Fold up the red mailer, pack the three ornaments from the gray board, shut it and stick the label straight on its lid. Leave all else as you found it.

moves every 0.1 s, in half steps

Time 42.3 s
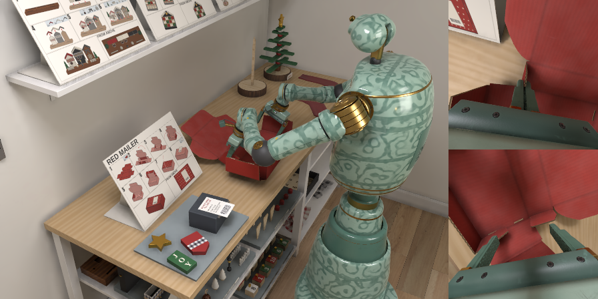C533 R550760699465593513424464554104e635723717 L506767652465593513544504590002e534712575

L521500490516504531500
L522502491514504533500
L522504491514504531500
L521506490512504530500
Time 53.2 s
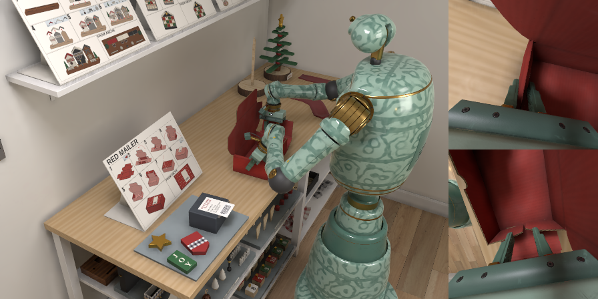C533 R555765694498599490411503546039e626718716 L526774643458588522545499589018e548729560

L497500497
hold
L497500497498500499495
hold
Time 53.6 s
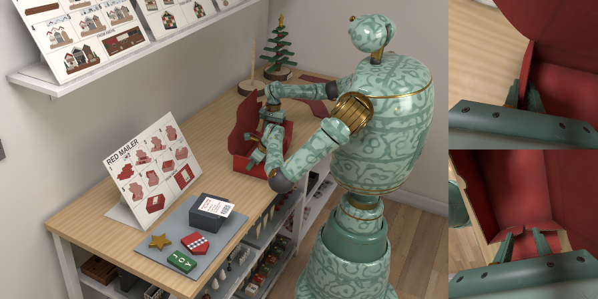C533 R555765694498599490411503546039e626718716 L526774643458588522545500589016e548729559

L496500499500500500490
hold
L497500501500500500493
L499500502500500500494
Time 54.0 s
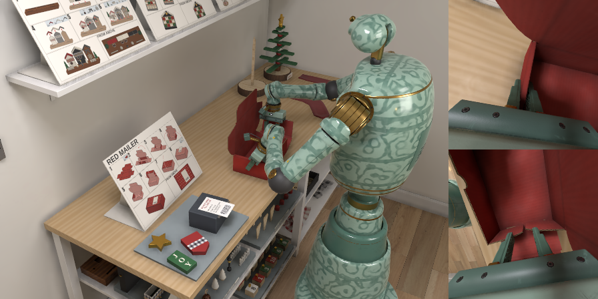C533 R555765694498599490411503546039e626718716 L525774642458588522545499589011e548729559

L499500502500502500494
L499500502500502500494
hold
hold
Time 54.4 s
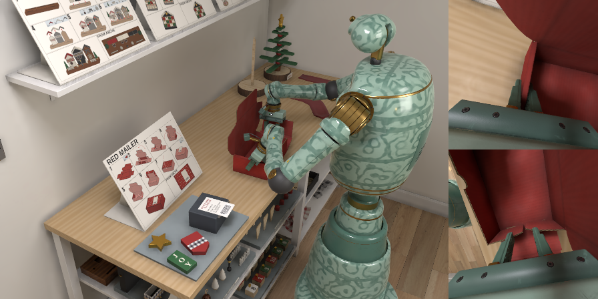C533 R555765694498599490411503546039e626718716 L525774642458588521545500589009e548729558

L501510503500500500509
L499520502
L499528502
L499532502499502497509
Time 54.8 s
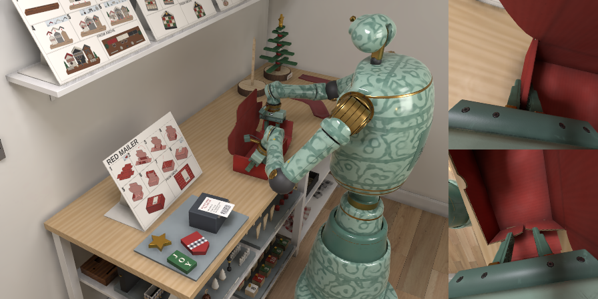C533 R555765694498600490411503546039e626718716 L525776642457588522545500589011e548729558

L501532503
L500528500
L502526501
L500530500
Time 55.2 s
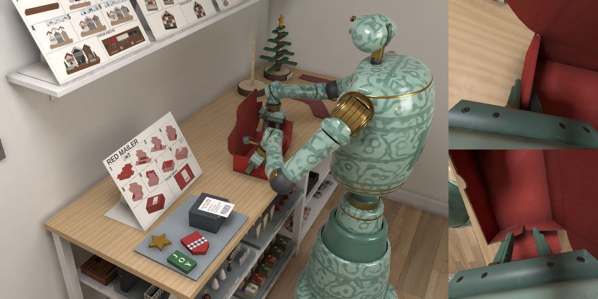C533 R555765694498600490411503546039e626718716 L525779642459589521546500589012e549729559

L499530502
L499530502501500503500
L499528502
L499528502
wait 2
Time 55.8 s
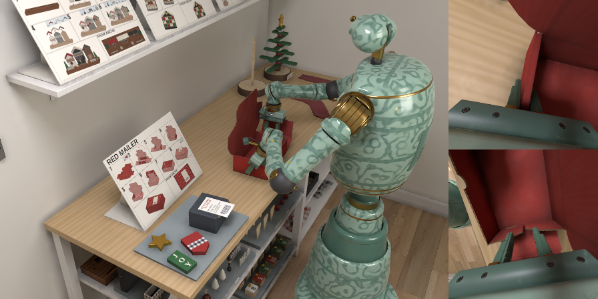C533 R555765694498600490411502546039e626718716 L525779642460589521545500589011e549729559

L499522502503500503490
L499516502
L501508504
L501504504
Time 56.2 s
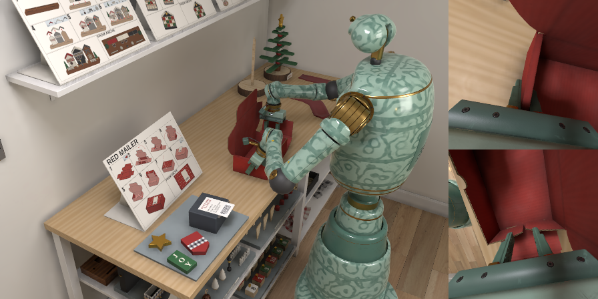C533 R555765694498599490411503546039e626718716 L525779642460589520545500589009e549729559

L501502504
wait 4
L501502504502502505509
hold
hold
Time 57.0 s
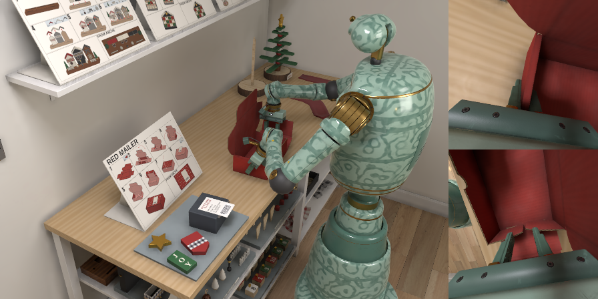C533 R555765694498600490411503546039e626718716 L525779642459589520545501589009e549729559

L501506504503500503500
L501510504
L501516504
L501520504
L501526503
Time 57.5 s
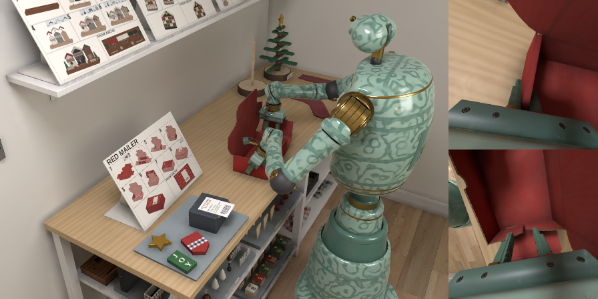C533 R555765694498600490411503546039e626718716 L525779642459589520545500589009e549729559

L501528503
L501530503
hold
hold
hold
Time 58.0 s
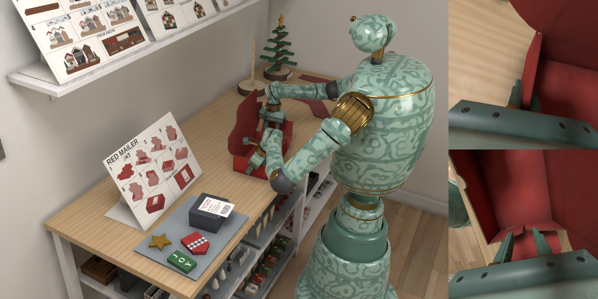C533 R555765694498600490411503546039e626718716 L525779642459589520545500589009e549730559

R504484499 L501520504503502503504
R510452497 L501512504
R513424498498502499500
R521420501498506499503 L499510502
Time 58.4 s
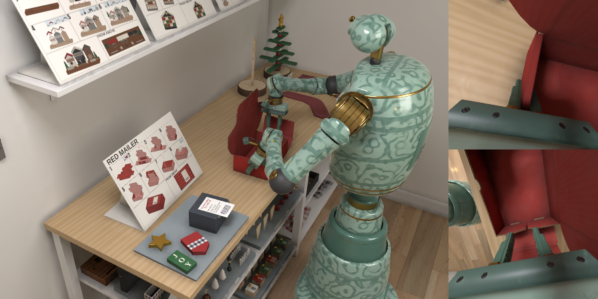C533 R557754693498599490412503547039e626714720 L525779642460589521546500589009e549730559

R523442513494518500500
R521468525490528498503e529486525
R518486532487532500500
R517492536487534502500
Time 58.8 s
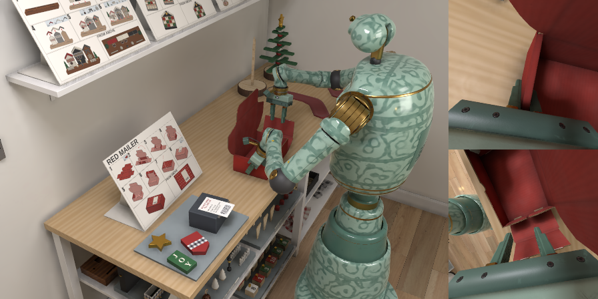C533 R562748699495598483423507564045e631710726 L525779642460589521546500589009e549729559

R518494538487534502500
R517494540487536502505
R517494540487536502500
R518496538487536502503
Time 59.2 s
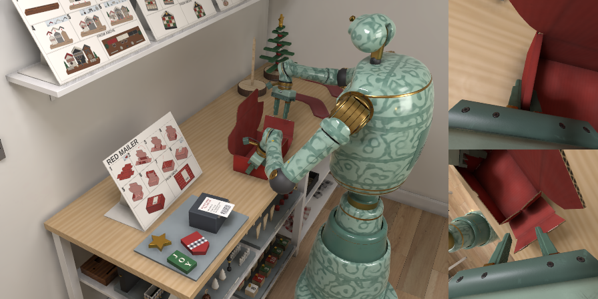C533 R566746707488596476443513581053e641709730 L525779642460589521546500589009e549729559

R516496538489534502500
R515494540489534502500
R515494540487536502500
R516494538487536502505e542500509
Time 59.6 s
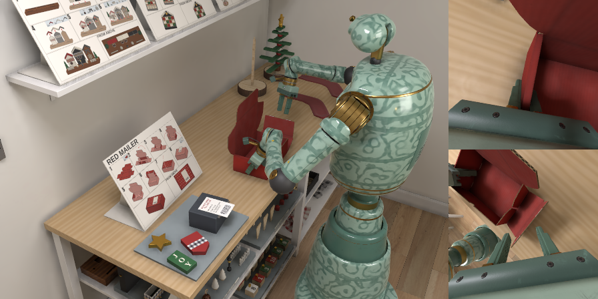C533 R569745715479593471466520592058e650708733 L525779642460589521546500589009e549729559

R516494538487534502500e540500506
R516496538487534502500e540498506
R511502534485534501500
R507508528483532500500
